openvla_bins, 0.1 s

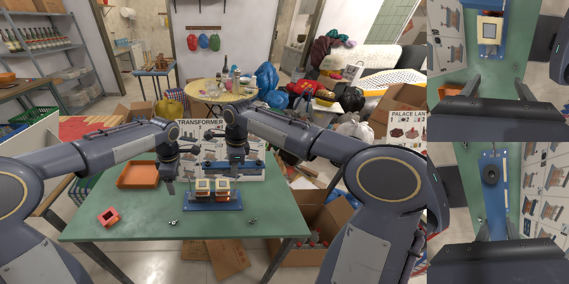R 70 97 590, 0 80 60, -2 -60 80, 32. L -142 146 595, 0 80 59, 1 59 -80, 76. Base. Camera 627, 0 -80 -60

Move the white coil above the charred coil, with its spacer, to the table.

145 129 128 128 128 128 45 143 128 133 128 128 128 175 128 128 128
